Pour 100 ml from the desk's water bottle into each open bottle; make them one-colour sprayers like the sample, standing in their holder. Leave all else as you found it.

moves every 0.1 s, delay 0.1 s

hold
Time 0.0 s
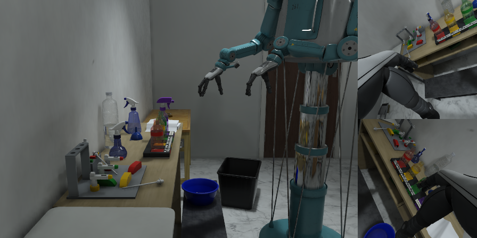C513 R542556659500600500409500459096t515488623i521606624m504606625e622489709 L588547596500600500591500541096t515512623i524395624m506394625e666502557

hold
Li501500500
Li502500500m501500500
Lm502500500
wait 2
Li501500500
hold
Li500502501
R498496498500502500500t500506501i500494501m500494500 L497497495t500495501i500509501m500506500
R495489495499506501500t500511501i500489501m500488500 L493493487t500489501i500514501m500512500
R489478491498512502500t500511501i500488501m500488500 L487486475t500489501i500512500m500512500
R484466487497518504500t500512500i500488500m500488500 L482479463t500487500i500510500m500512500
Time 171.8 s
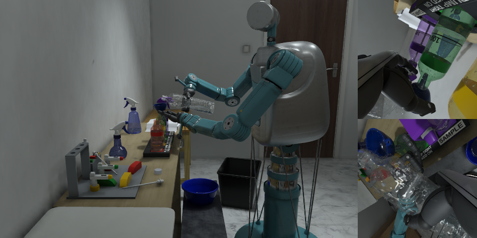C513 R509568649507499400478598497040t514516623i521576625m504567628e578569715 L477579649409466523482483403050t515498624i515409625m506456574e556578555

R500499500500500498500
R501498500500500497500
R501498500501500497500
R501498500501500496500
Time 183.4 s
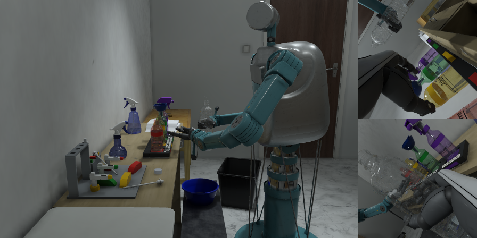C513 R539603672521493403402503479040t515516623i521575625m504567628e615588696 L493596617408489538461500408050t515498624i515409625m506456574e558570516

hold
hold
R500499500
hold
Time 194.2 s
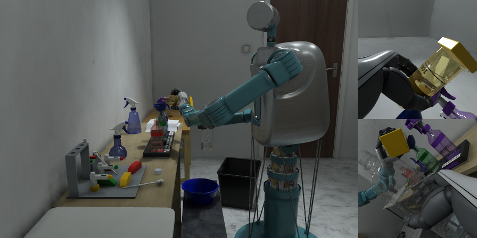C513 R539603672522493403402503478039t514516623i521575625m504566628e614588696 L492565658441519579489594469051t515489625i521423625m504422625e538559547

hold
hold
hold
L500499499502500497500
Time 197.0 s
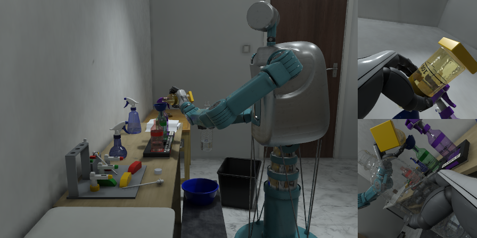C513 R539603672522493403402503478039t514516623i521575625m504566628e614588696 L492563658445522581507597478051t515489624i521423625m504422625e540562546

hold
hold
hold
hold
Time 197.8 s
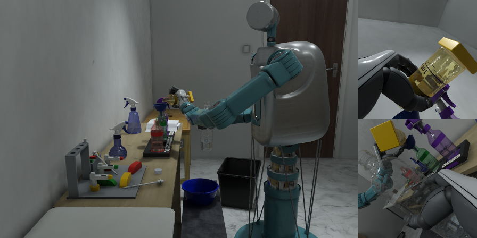C513 R539603672522493403402503478039t514516623i521575625m504566628e614588696 L492563658445522581508597479051t515489624i521423625m504422625e540562546

L500499500501500499500
hold
hold
hold
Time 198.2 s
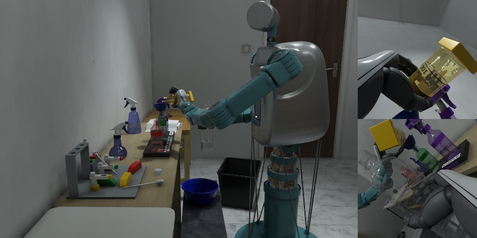C513 R539603672522493403402503478039t514516623i521575625m504566628e614588696 L492562658446522581509597479051t515489624i521423625m504422625e540562547

hold
hold
hold
hold
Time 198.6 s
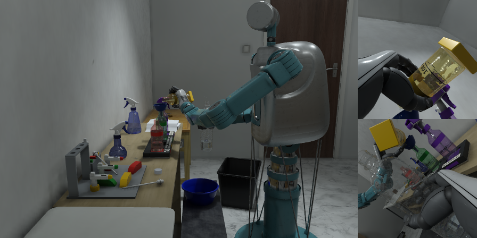C513 R539603672522493403402503478039t514516623i521575625m504566628e614588696 L492562658446522581508597479051t515489624i521423625m504422625e540562547

hold
hold
L499498499
L497496498500500499500
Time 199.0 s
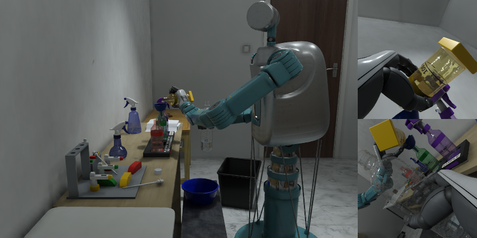C513 R539603672522493403402503478039t514516623i521575625m504566628e614588696 L492562658446522581508597479051t515489624i521423625m504422625e540562546

L494495497
L494495497
L494497497
L496499497501500499500
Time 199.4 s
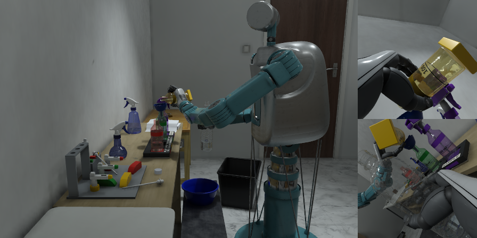C513 R539603672522493403402503478039t514516623i521575625m504566628e614588696 L490561657446522581509597479051t515489624i521423625m504422625e539561546

L498500498
hold
hold
hold
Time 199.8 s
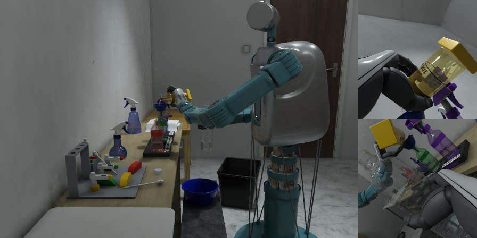C513 R539603672522493403402503478039t514516623i521575625m504566628e614588696 L489561656446522581510597480051t515489624i521423625m504422625e539561546

hold
hold
hold
hold
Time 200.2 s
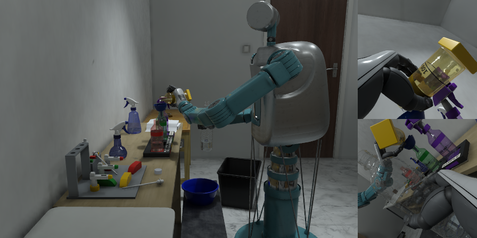C513 R539603672522493403402503478039t514516623i521575625m504566628e614588696 L489561656446522581510597480051t515489624i521423625m504422625e539561546

L500499500
L500499500500500499500
hold
hold
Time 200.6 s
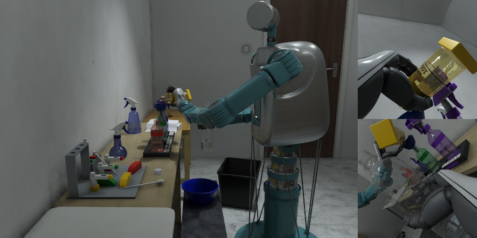C513 R539603672522493403402503478039t514516623i521575625m504566628e614588696 L489560656446523581511597480051t515489624i521423625m504422625e539561545

hold
hold
hold
hold
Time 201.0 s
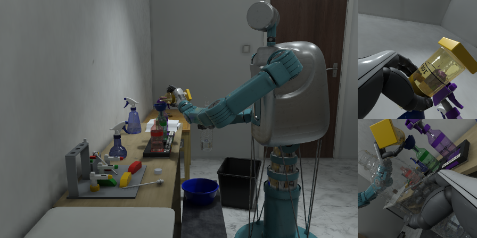C513 R539603672522493403402503478039t514516623i521575625m504566628e614588696 L489561656446523581511597480051t515489624i521423625m504422625e539561545

hold
hold
L500501500499500503500
L501503500497500506500
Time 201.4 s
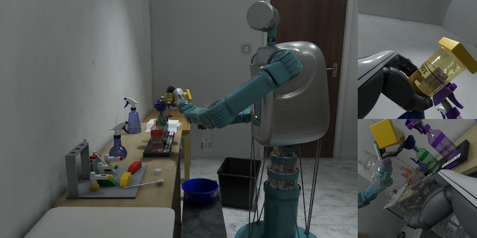C513 R539603672522493403402503478039t514516623i521575625m504566628e614588696 L489561656446522581509597479051t515489624i521423625m504422625e539560546

L501505500496500508500
L501505500496500509500
L500504501496500509500
L500504501496500508500
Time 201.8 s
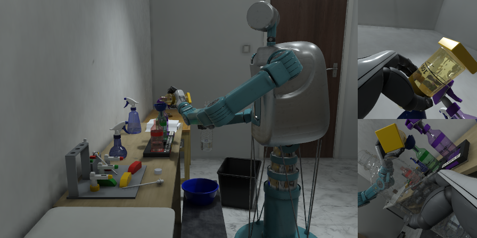C513 R539603672522493403402503478039t514516623i521575625m504566628e614588696 L489563656443520580497596473051t515489624i521423625m504422625e538559546

L500503500496500508500
L500503499496500507500
L500503499497500507500
L500503500497500506500
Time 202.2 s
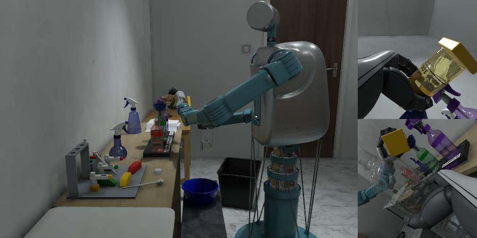C513 R539603672522493403402503478039t514516623i521575625m504566628e614588696 L489564656441519579487594468051t515489624i521423625m504422625e537558546

L502502500497500507500
L505502500496500508500
L507501499496500509500
L508501498495500509500
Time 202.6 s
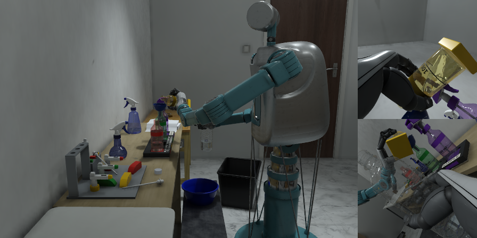C513 R539603672522493403402503478039t514516623i521575625m504566628e614588696 L491565656439516577476590463051t515489624i521423625m504422625e537557545

L508501497494499510500
L508501497493499511500
L508501495492498511500
L508503493490497511500
